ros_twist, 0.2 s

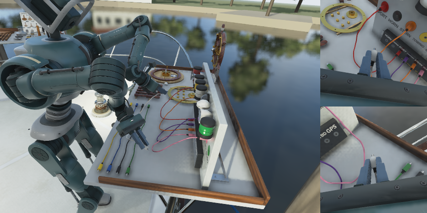R 423 -180 967, 65 -48 -59, -59 -81 0, 13. L 469 123 1064, 66 47 -59, 58 -81 -1, 13. Base. Camera 516 -734 1494, -6 85 -52, 99 10 6

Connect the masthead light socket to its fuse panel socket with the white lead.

right_twist: {linear: {x: 0.026, y: 0.143, z: 0.004}, angular: {x: 0.04, y: 0.00, z: 1.00}}
right_gripper: {position: 0.000}
left_twist: {linear: {x: 0.067, y: -0.197, z: 0.061}, angular: {x: -0.03, y: 0.01, z: -1.03}}
left_gripper: {position: 0.000}
cmd_vel: {linear: {x: 0.000, y: 0.000}, angular: {z: 0.00}}
